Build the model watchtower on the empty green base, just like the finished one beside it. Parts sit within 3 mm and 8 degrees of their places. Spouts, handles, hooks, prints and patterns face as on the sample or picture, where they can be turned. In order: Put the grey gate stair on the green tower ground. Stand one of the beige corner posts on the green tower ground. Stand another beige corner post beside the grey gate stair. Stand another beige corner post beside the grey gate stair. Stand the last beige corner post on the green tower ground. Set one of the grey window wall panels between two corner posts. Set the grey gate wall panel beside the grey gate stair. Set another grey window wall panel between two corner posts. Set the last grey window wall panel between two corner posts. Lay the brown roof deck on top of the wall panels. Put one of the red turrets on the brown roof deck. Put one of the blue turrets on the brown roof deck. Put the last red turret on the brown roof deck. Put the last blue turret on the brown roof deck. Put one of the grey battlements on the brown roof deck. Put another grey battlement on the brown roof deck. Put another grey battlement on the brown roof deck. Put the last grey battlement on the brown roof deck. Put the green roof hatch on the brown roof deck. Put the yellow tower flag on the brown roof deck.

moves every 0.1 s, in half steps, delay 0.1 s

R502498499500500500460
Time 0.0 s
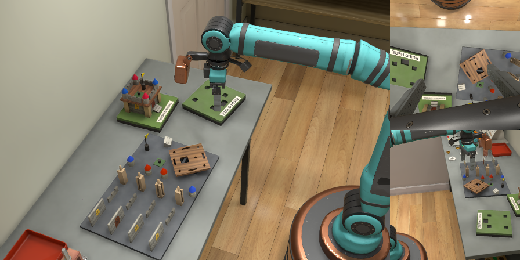C545 R504741525500600500488500401110

R496504500500500500460
R485516503500500500460
R464536507500500500460
R443558508
R427576512
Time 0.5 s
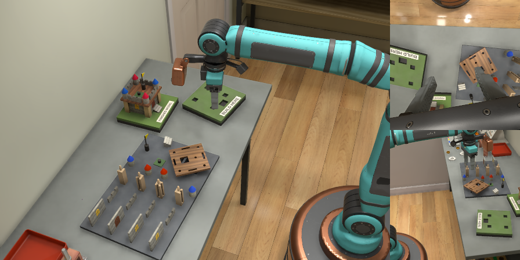C545 R499746526500600500488500401049

R418586513
R413590513
R412592514
R409594514501502502500
R410594515
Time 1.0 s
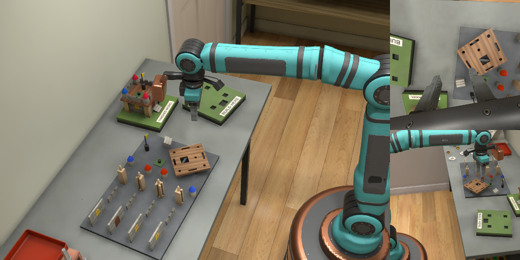C545 R481766529501600500488500401049

R410592515
R412592514
R416590514
R424588511
R442578509
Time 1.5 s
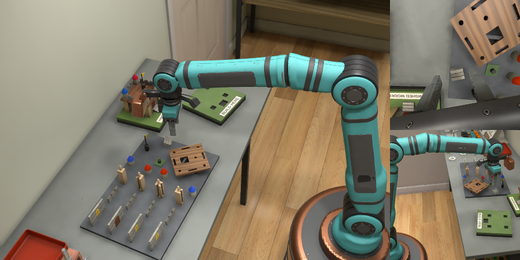C545 R462785532500600500487500401049

R463564505
R482540502
R496518500
R500504500
hold
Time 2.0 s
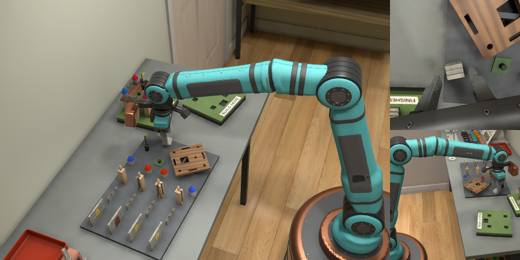C545 R457794533500600500487500401049

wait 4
R503496498
R503494498
hold
hold
hold
R502500499
R502506499
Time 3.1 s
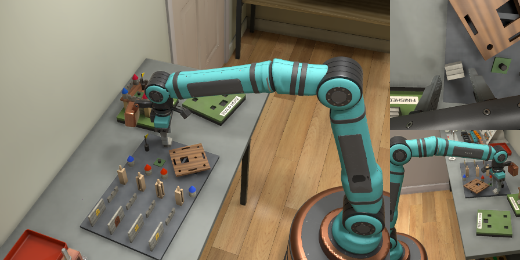C545 R457794532500600500487500401049

R500516500498502501500
R500522500
R500522500
R502516499
hold
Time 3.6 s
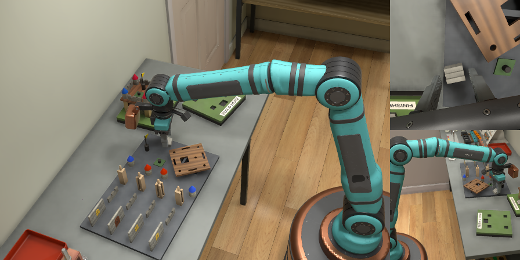C545 R457798533500600500486499401049

hold
R502498499500500500460
R502496499500500500460
R502496499500500500460
hold
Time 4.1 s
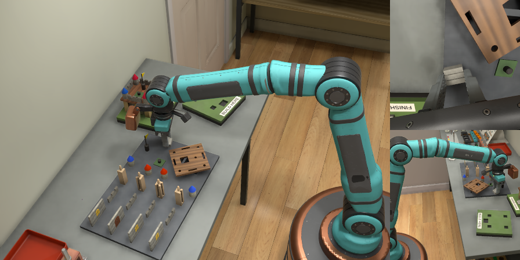C545 R457799533500600499486499401032

R502494499
R502484499
R503466501
R513440508
R523418521500502500500
R547414543500508500500
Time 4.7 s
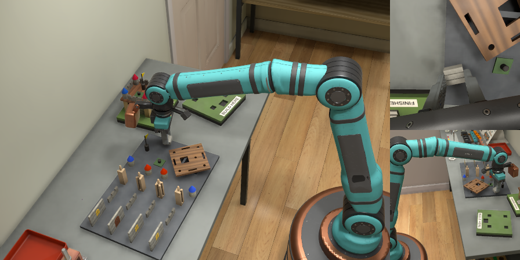C545 R458793533500600499486499401032

R570424564500516500500
R590450580500524500500
R599470591502528499500
R601492594502530499500
R602504596502530499500
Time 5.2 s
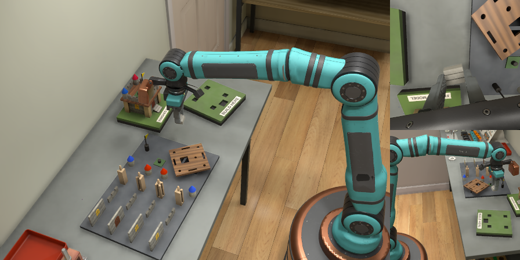C545 R473781548499600499473499404032

R604514595502530499500
R604516595502530499500
R603518593502530499500
R601518594502530499500
R596522590502526499500
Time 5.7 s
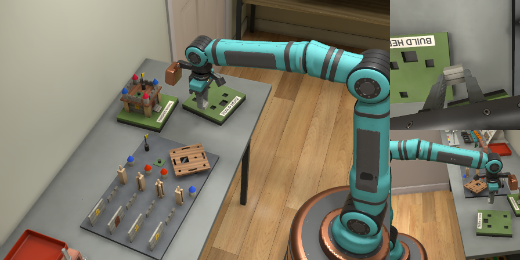C545 R494784568500600499452499412032

R588528581502522499500
R566534557
R542536535
R519526514
R508514505500500500500
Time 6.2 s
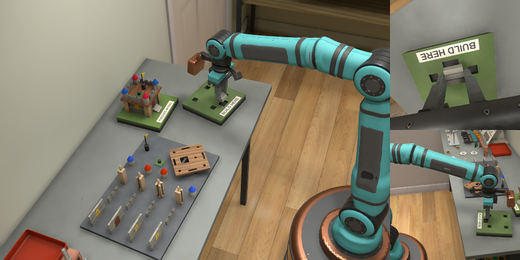C545 R509790582500600500442500418032

hold
R502496499
hold
hold
hold
R502506496
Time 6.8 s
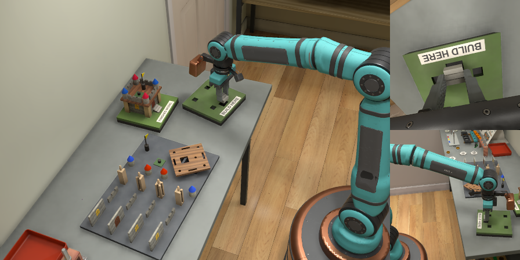C545 R509792582500600500442499418032

R501514494
R501518494
R501518497
R502522499
R502528499
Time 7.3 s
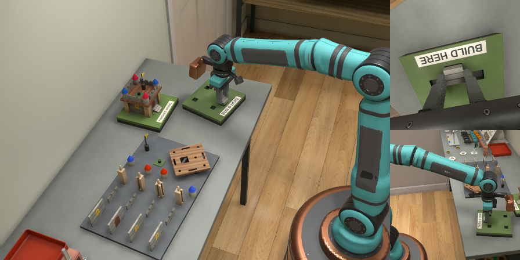C545 R509795582500600500442499418032

R502524499
hold
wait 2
R501502497
R501498497500500500511
hold
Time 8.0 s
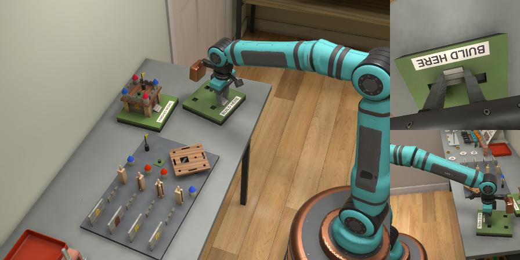C545 R509798582499600500442499418032

hold
R503496498
R503494498
R503482498
R500470496
R494454483
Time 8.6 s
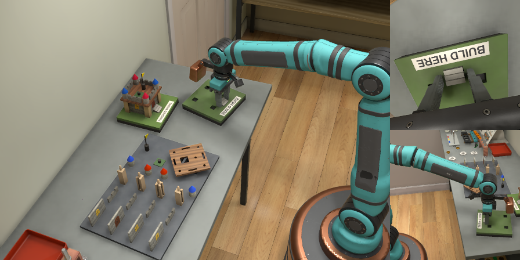C545 R509797582500600500442499418043

R483444463
R468448432
R452456404500496500500
R443470387
R438476378500494500492
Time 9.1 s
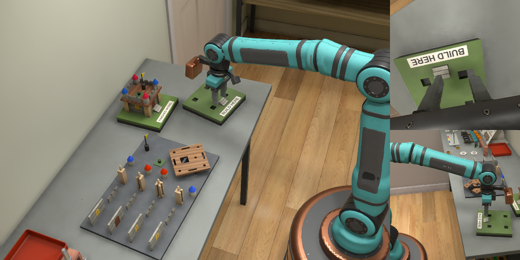C545 R503787570500600500443500418043

R440480377500494500500
R438480375500494500500
R438480375500494500500
R438480375498494501500
R438482375498494501500
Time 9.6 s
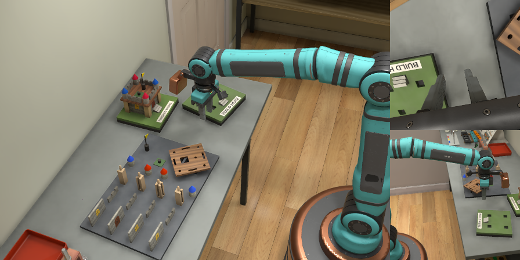C545 R490783545500600501447501415035

R438482375498494501500
R438482375498494501500
R437482377498494501500
R438480378498494501500
R440482377498494501500
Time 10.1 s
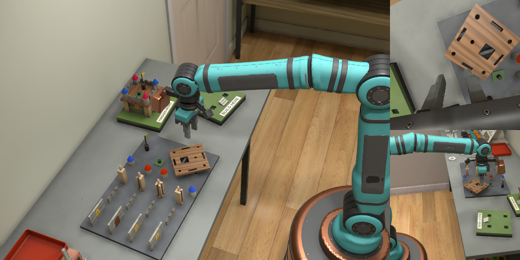C545 R479780522500600500450500413035

R440480377498494501500
R438482375498494501500
R437480377498494501500
R438482378500494500500
R441488383500494500500
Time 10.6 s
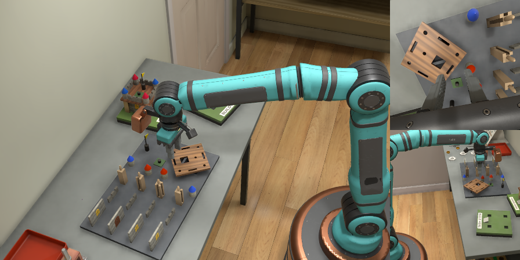C545 R464776494500600500454500411035

R448494393
R460506419498496501500
R475516447
R488516474
hold
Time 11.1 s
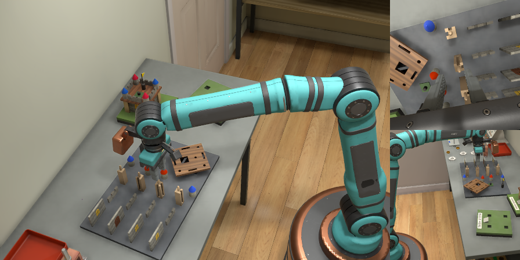C545 R455777476500600501457500410035

hold
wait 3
R502498503
hold
hold
hold
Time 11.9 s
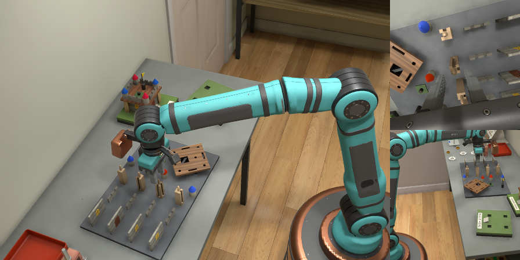C545 R454778475500600500457500410035

hold
R501510502
R500524500
R500546500
R502556499
R503556501
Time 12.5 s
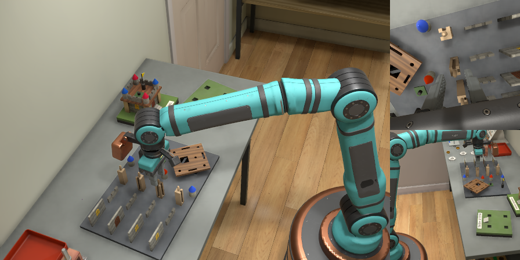C545 R454782475500600500457500410035

R503544501
R503524501
R503510501
hold
R501498502500500500465
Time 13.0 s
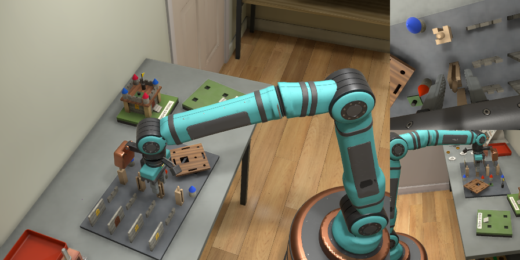C545 R454790475500600500457500410035

hold
hold
hold
R503494501
R503484501
R503468501
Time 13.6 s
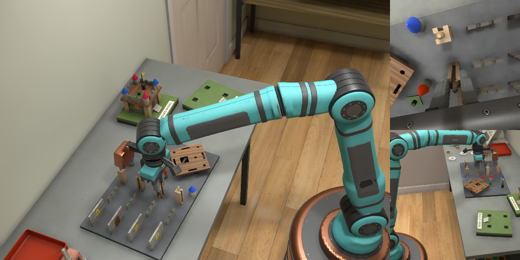C545 R454790475500600500457500410018

R502446503
R505428511
R512416537500502500500
R523414569
R534436600500504500500
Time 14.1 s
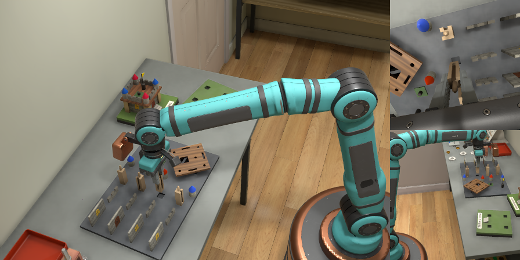C545 R455778478500600500457500410018

R539462620500504500500
R543488629500506500500
R543500632500506500500
R543502632500506500500
R543504632502506499500
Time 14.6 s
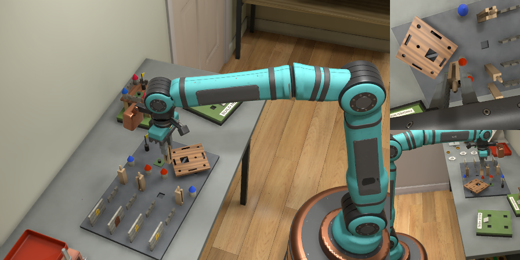C545 R463772503500600499454499411018

R544504634
R545502633503504501500
R545502633503504501500
R544502631503506501500
R544504631502506499500
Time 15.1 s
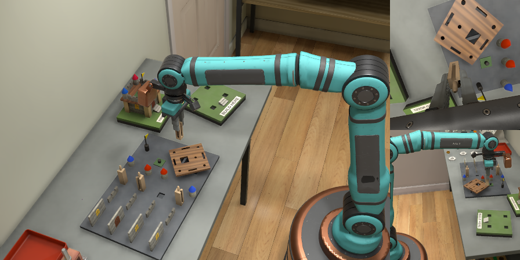C545 R472774531500600500451499413018

R541504630500506500500
R544504631500506500500
R543502632
R544502631502504499500
R541502630502504499500
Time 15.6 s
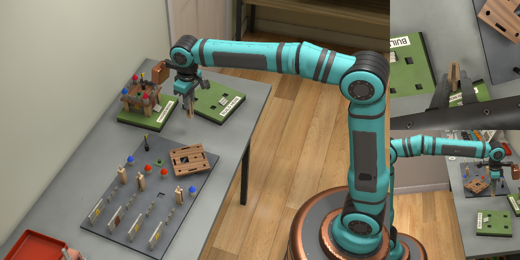C545 R480775558500600499447499415018

R543504629502506499500
R543504629503506501500
R544504631503506501500
R543502629
R542506623502504499500
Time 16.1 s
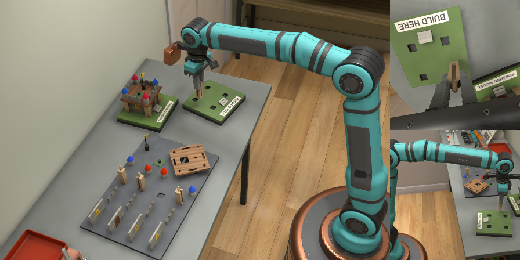C545 R489776586499600500444499417018

R537512612
R528524580
R517530548500502500500
R508524519
hold
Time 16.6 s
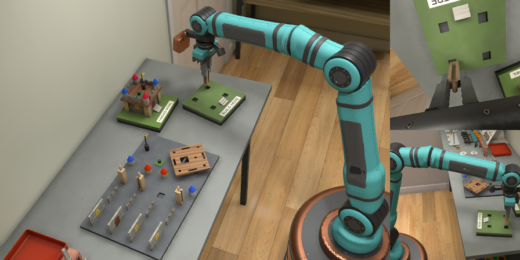C545 R495781605500600499442500418018

hold
hold
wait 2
R501496494
hold
R501496494
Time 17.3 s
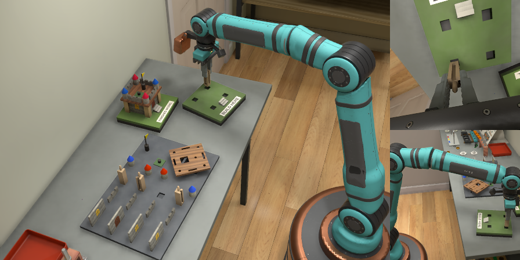C545 R495782605500600499442500419018

hold
hold
R501506497
R502516499
R502520499
R502520499
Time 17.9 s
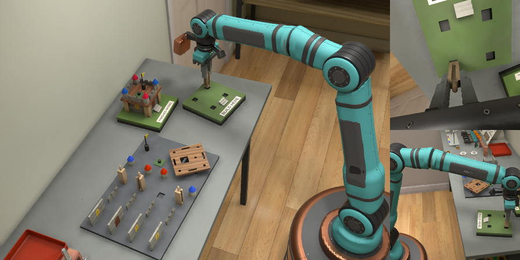C545 R495784605500600499442499419018

R501522497
R501526497
R501522497501500502500
R501514497
hold
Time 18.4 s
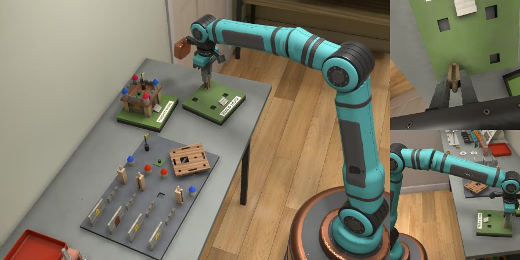C545 R495788605500600500442500419018

hold
R501502497
R501498497500500500511
hold
hold
R503494498
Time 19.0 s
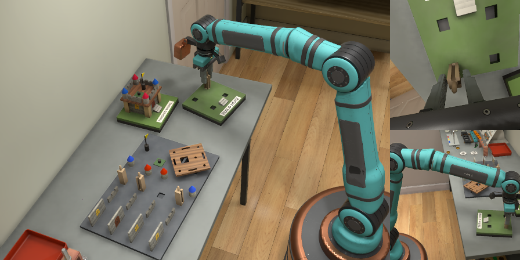C545 R494788605500600500442500419029

R503492498
R502482499
R502468499
R502446499
R500428493
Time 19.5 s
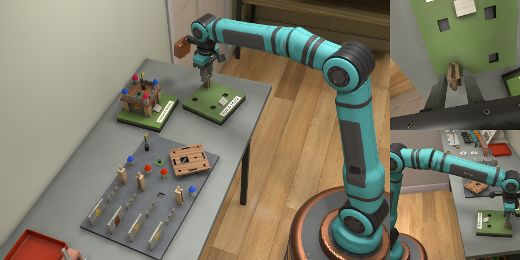C545 R495785605500600500442500419029

R483420470
R465428439500498500500
R445450412
R435474392500496500506
R431490385500494500500
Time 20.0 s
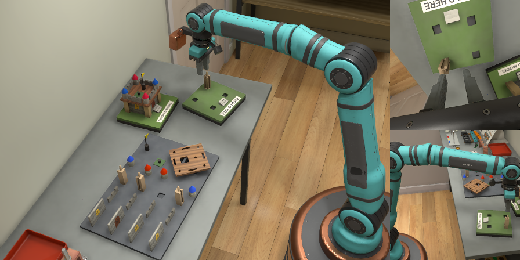C545 R490772597500600500443500418029

R428498382
R428500382498494501500
R428500382498494501500
R428500382498494501500
R428500382500494500500
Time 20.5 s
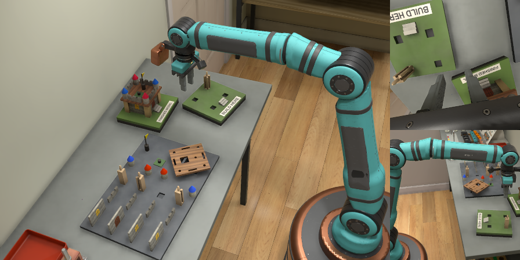C545 R473772571500600500446500416035

R427502380
R427502380498494501500
R428500382498494501500
R428498382498494501500
R428500382500496500500
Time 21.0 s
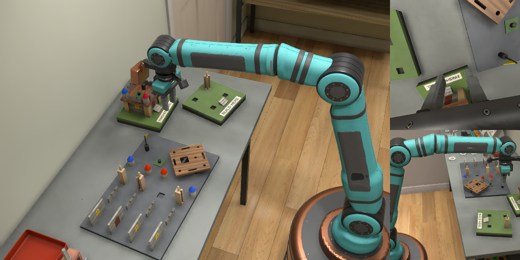C545 R458772547500600500450500414035

R428502382500496500500
R428500382498494501500
R428500382498494501500
R428500382498494501500
R428500382500494500500
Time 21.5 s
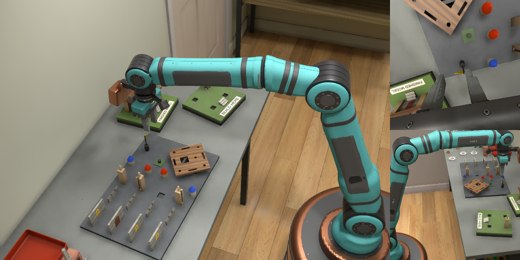C545 R443773522500600500453500412035

R428500382498494501500
R429502384498494501500
R433506389
R439510399500496500500
R456520424
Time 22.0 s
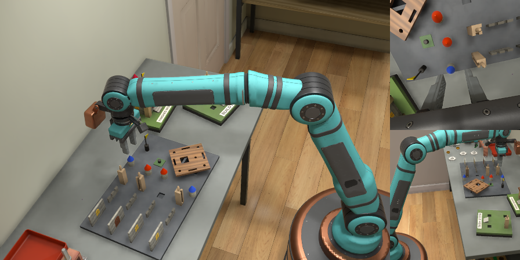C545 R427774498500600500457500410035

R471524452
R488520477
hold
hold
hold
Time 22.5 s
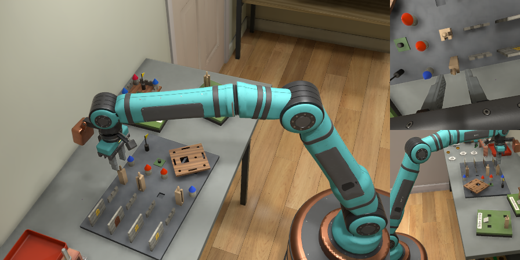C545 R422778490500600500457500409035

hold
hold
hold
R503498505
hold
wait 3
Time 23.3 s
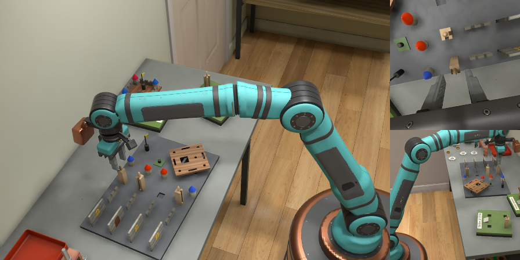C545 R422778490500600500457500410035

R503510501
R501524502
R501544502
R500556500
R502554499
R503544501
